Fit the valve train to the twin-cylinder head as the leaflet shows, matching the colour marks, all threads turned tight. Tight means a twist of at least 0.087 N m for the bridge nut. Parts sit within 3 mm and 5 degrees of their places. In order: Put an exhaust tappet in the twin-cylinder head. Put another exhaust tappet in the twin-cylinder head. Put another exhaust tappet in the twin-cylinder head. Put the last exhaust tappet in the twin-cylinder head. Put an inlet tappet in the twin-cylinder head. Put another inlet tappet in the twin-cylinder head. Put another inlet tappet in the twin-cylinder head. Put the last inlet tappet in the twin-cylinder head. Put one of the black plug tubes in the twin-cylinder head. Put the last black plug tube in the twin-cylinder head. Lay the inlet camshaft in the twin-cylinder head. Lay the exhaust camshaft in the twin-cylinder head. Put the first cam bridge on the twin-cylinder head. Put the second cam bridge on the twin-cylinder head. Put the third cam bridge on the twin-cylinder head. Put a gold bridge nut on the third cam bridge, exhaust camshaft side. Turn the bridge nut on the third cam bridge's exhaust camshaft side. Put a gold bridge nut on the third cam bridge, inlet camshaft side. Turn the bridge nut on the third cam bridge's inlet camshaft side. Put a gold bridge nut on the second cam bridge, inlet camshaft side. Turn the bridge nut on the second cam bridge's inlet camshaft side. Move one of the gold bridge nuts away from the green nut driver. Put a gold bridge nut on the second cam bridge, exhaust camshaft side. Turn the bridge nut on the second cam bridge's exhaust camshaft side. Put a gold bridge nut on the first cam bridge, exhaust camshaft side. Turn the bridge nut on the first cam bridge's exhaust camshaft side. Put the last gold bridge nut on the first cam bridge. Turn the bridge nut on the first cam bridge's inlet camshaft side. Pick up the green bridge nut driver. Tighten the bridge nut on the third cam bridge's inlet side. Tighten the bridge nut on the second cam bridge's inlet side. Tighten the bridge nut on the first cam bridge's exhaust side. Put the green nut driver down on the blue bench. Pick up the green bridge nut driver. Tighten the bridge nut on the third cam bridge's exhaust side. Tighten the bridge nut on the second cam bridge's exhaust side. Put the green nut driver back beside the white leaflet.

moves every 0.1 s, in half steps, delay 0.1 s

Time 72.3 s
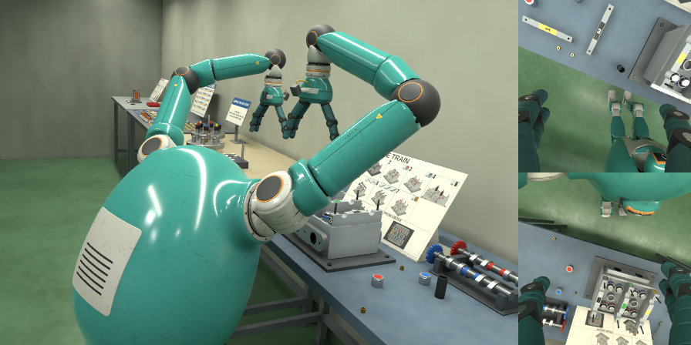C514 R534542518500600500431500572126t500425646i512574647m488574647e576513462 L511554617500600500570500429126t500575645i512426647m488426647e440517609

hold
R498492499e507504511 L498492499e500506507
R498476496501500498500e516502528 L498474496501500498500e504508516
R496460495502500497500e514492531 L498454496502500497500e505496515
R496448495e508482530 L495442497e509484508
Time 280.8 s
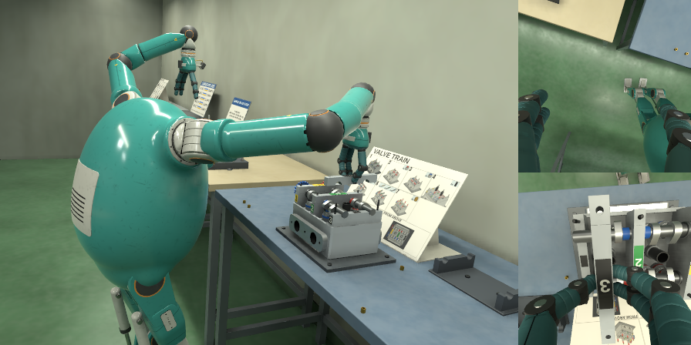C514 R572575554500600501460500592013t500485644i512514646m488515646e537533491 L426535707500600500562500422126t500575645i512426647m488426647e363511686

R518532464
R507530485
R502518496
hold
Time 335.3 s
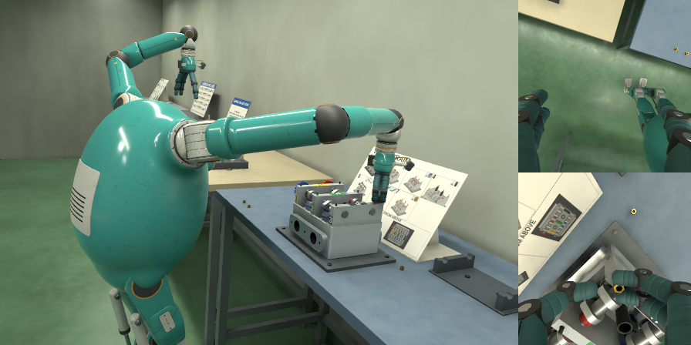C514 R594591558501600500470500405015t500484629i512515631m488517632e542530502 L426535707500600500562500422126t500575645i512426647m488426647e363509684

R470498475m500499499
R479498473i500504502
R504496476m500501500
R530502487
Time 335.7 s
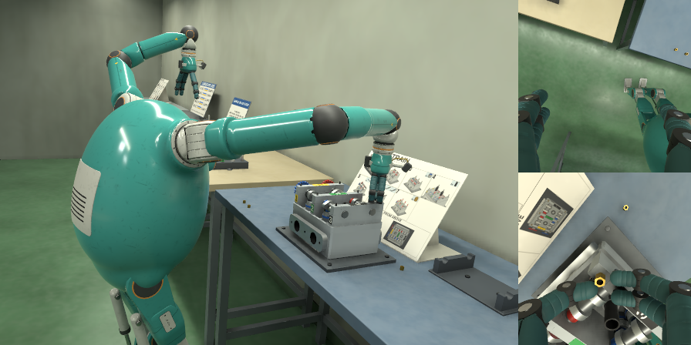C514 R590591554500600501471501404013t500484629i512514630m488514630e540530497 L426535707500600500562500422126t500575645i512426647m488426647e363509684

R542504495
R533504510
R514498526
R494496532
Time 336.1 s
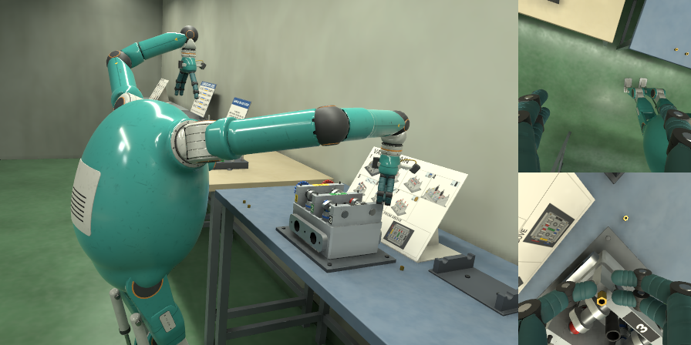C514 R597592554500600500470500404014t500484630i512515631m488515630e542531501 L426535707500600500562500422126t500575645i512426647m488426647e363509684

R480498530
R471500520
R470500504m500493498
R471500487m500496499
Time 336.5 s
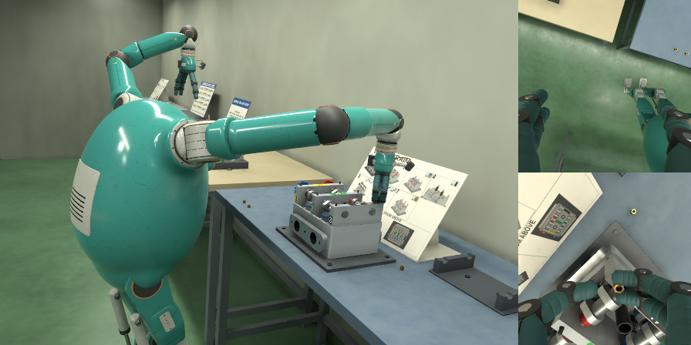C514 R594592558501600500470500405016t500484629i512516631m488517631e542531502 L426535707500600500562500422126t500575645i512426647m488426647e363509684

R470498475m500499500
R479496473e488488479
R506496476i500503501e496494494
R530500487i500501500
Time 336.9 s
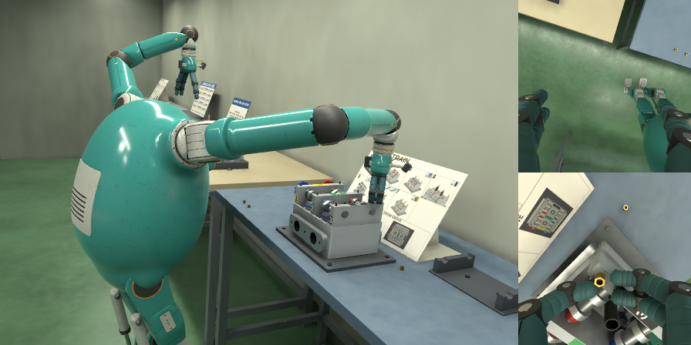C514 R590591554500600501471501404013t500484629i512514631m488514630e540529497 L426535707500600500562500422126t500575645i512426647m488426647e363509684

R542506495
R531504510
R513500525
R494496532
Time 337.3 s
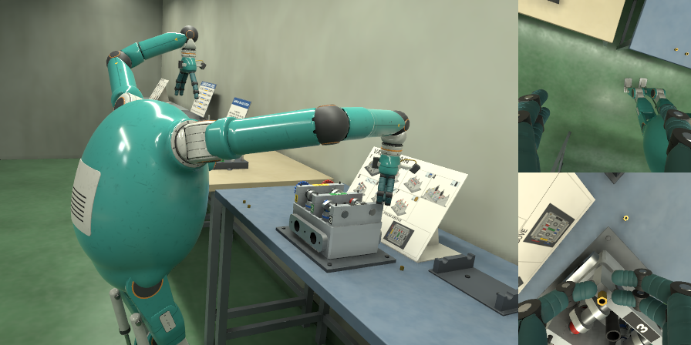C514 R596592554500600500470500404014t500484630i512515631m488514630e542530501 L426535707500600500562500422126t500575645i512426647m488426647e363509684

R481498531
R471500520
R471500502m500493497
R469500486i500499500m500495498
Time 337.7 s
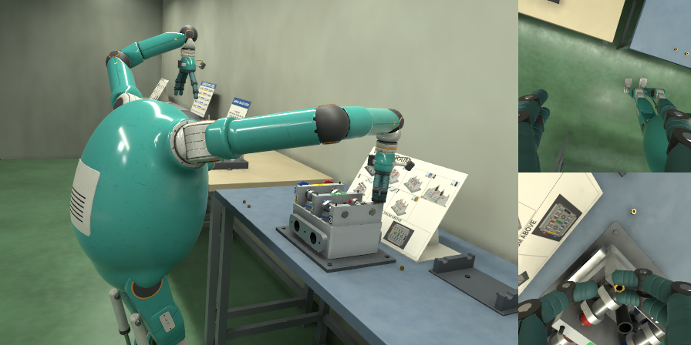C514 R594591558501600500470500405016t500484629i512516631m488517632e542530502 L426535707500600500562500422126t500575645i512426647m488426647e363509684

R470500475m500499499
R481498474m500501500
R505496474i500502501
R515502482
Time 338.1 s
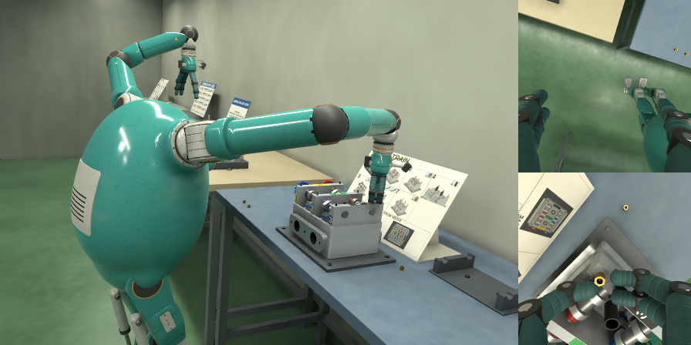C514 R590591554500600501471501404013t500484629i512514630m488514630e540530497 L426535707500600500562500422126t500575645i512426647m488426647e363509684

hold
hold
Rt500504498
Rt500506498
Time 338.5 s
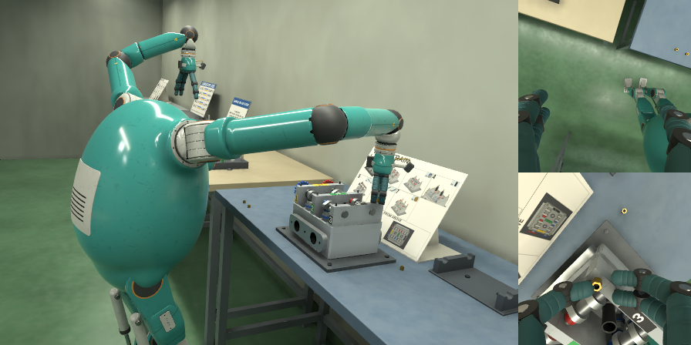C514 R592591553500600501471501404018t500480631i512515631m488515630e540530497 L426535708500600500562500422126t500575645i512426647m488426647e363509684

R506502492t500507497
R520502496t500508497
R529502500
R525502513t500507497
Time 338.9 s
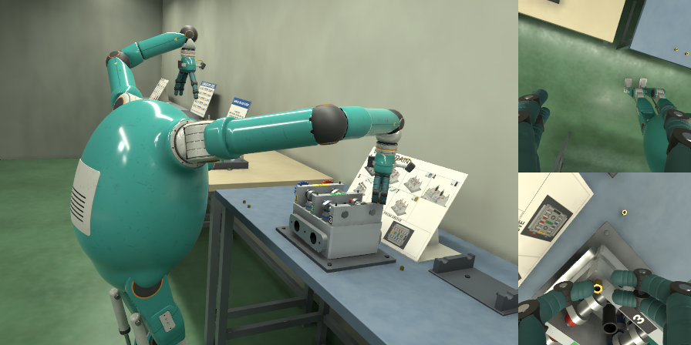C514 R593591553500600500471501404016t500482631i512515631m488515630e541530498 L426535708500600500562500422126t500575645i512426647m488426647e363509684

R512500527t500503498
R495500531t500498501
R480498528m500498500e499490506
R472500518t500496502m500494499
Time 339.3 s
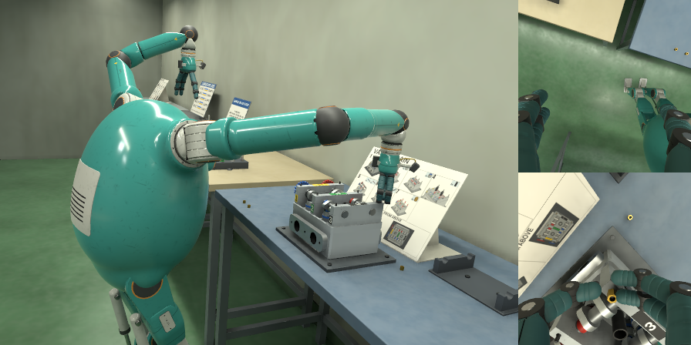C514 R596592556500600500470500405013t500488628i512515631m488520632e543531503 L426535707500600500562500422126t500575645i512426647m488426647e363509684

R469500501m500493498
R470502484
R471500476m500499500
R481496474i500505502
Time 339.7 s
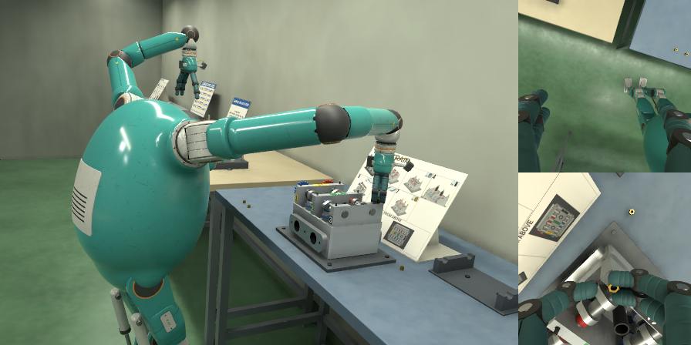C514 R593592556501600501470501405012t500484630i512511629m488514631e541530500 L427535707500600500562500422126t500575645i512426647m488426647e363509684

R507496475m500501500
R530502487
R541504497t500503498
R530504511
